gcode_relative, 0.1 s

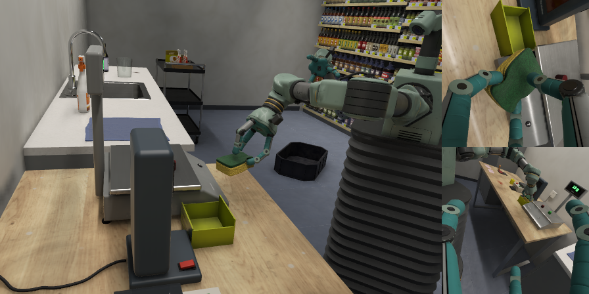R 408 -111 330, -19 96 -19, 98 18 -7, 142, tips 0 -82 147, 71 41 147, -71 41 147. L 425 566 163, 22 62 -75, 29 69 66, 40, tips 0 27 147, 25 -14 147, -25 -14 148. Camera 64 1412 513, 42 -84 -34, -88 -48 8

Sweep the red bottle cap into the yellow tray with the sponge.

T2 G91 G1 X10.3 Y2.1 Z5.0 A-0.2 B0.0 C-4.0 S24.4
T2 M100 (index) -1.4 0.6 -0.3
